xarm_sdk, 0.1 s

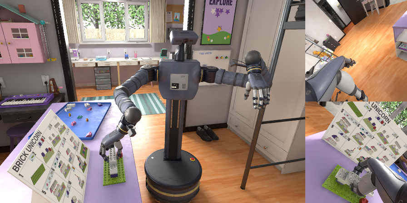R 702 -339 84, 0 0 -100, 29 -96 0, 27, tips 15 23 124, 23 65 125, 6 65 126, -10 43 56, -22 41 51. L 526 308 303, 0 0 -100, -100 0 0, 96, tips 15 12 123, 21 -106 124, 4 -106 125, -13 -107 122, -28 -104 102. Base. Camera 1350 -124 614, -93 -5 -36, -5 100 0
right.set_servo_cartesian([701.6, -338.6, 83.6, 180.0, -0.3, 16.6])
right.set_gripper_position(243)
right.move_thumb(14.5, 22.5, 124.4)
right.move_index(23.5, 65.0, 125.5)
right.move_middle(6.3, 64.9, 125.7)
right.move_ring(-10.2, 43.0, 56.2)
right.move_little(-21.8, 41.5, 51.0)
left.set_servo_cartesian([525.7, 308.4, 302.6, 180.0, 0.0, -90.0])
left.set_gripper_position(850)
left.move_thumb(15.1, 12.0, 123.1)
left.move_index(21.1, -105.7, 124.2)
left.move_middle(4.0, -106.2, 125.3)
left.move_ring(-12.5, -106.9, 121.5)
left.move_little(-28.1, -104.4, 102.2)
base.move(0.0, 0.0, 0.0)

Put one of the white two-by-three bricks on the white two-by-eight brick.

right.set_servo_cartesian([701.7, -338.5, 84.7, 180.0, -0.3, 16.6])
right.set_gripper_position(275)
right.move_thumb(14.5, 20.6, 124.3)
right.move_index(23.5, 67.6, 125.5)
right.move_middle(6.3, 67.5, 125.7)
right.move_ring(-10.4, 43.2, 56.1)
right.move_little(-21.4, 41.5, 50.9)
left.set_servo_cartesian([525.5, 308.4, 302.6, 180.0, 0.0, -90.0])
base.move(0.0, -0.1, 0.0)
